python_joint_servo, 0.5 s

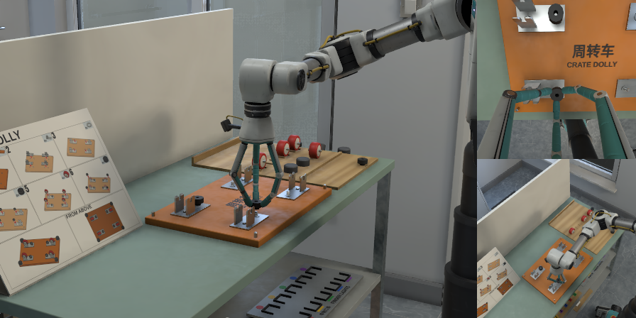R joints 65 21 -85 104 66 -92 -142, 506 30 60, 0 0 -100, -71 -70 0, 23, tips 0 -17 198, 17 9 199, -15 9 199. Torso joints 468. Base. Camera 143 1662 636, 23 -93 -27, -97 -24 0
arm.servo_j([1.138, 0.359, -1.482, 1.821, 1.153, -1.605, -2.480])
arm.gripper.move(0.023)
arm.move_thumb(0.000, -0.017, 0.198)
arm.move_index(0.017, 0.009, 0.199)
arm.move_middle(-0.015, 0.009, 0.199)
torso.move(0.468)
base.move(0.000, 0.000, 0.000)

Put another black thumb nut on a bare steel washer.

arm.servo_j([1.048, 0.345, -1.408, 1.794, 1.086, -1.645, -1.878])
arm.gripper.move(0.008)
arm.move_thumb(0.000, -0.009, 0.195)
arm.move_index(0.003, 0.002, 0.194)
arm.move_middle(-0.003, 0.003, 0.195)
